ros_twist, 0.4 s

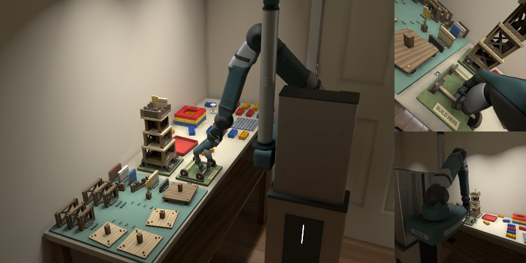R 18 437 36, -5 -18 -98, 3 98 -18, 4, tips 16 38 125, 21 56 125, 5 56 125. Base. Camera -1350 -122 931, 82 36 -44, 38 -92 -3

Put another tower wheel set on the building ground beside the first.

twist: {linear: {x: 0.000, y: 0.001, z: 0.001}, angular: {x: 0.00, y: 0.00, z: 0.00}}
gripper: {position: 0.006}
thumb: {thumb_x: -0.003, thumb_y: -0.026, thumb_z: 0.006}
index: {index_x: 0.003, index_y: 0.019, index_z: 0.005}
middle: {middle_x: 0.002, middle_y: 0.014, middle_z: 0.005}
cmd_vel: {linear: {x: 0.000, y: 0.000}, angular: {z: 0.000}}
